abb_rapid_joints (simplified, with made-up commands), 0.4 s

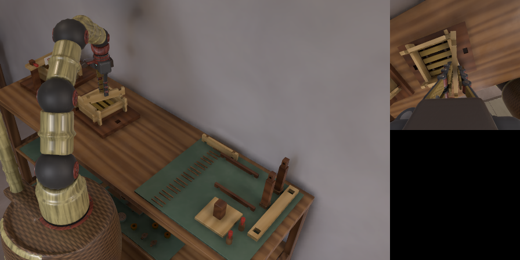R joints -38 31 25 69 0 55 58, 577 422 979, -1 -1 -100, -35 -94 1, 11. Torso joints 249. Base. Camera -428 -868 2161, 60 45 -66, 64 -77 5
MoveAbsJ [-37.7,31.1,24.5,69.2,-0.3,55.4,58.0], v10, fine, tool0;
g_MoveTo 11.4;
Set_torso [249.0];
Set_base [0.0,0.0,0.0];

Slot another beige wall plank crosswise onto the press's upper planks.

MoveAbsJ [-42.3,44.2,17.2,54.0,0.1,64.4,49.4], v300, fine, tool0;
g_MoveTo 6.6;
